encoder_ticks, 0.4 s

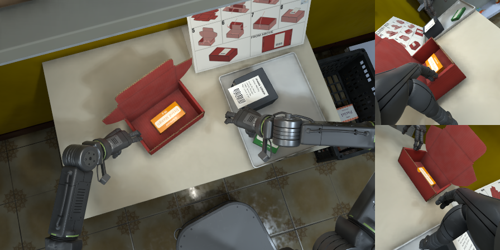R joints 112 68 -113 128 72 -52 39, 467 -198 132, 1 0 -100, 88 47 1, 71, tips 13 -2 105, 20 81 105, 5 81 105, -8 34 56, -18 33 49. L joints 81 40 -82 76 110 -64 -50, 584 140 85, 0 -1 -100, -20 98 -1, 81, tips 13 10 103, 20 -89 104, 5 -89 105, -9 -34 55, -18 -33 50. Torso joints 599. Base. Camera 376 30 1052, 18 -10 -98, -46 -89 0
3324,2819,760,3500,2868,1460,2494,71,13,-2,105,20,81,105,5,81,105,-8,34,56,-18,33,49,2970,2504,1114,2915,3302,1323,1484,81,13,10,103,20,-89,104,5,-89,105,-9,-34,55,-18,-33,50,599,0,0,2048

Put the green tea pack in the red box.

3342,3095,769,3577,3012,1426,2159,71,13,-3,104,20,81,105,5,81,105,-8,34,56,-18,33,50,2970,2500,1111,2911,3300,1320,1484,81,13,10,104,19,-89,104,5,-87,105,-9,-34,55,-17,-33,50,599,0,0,2048
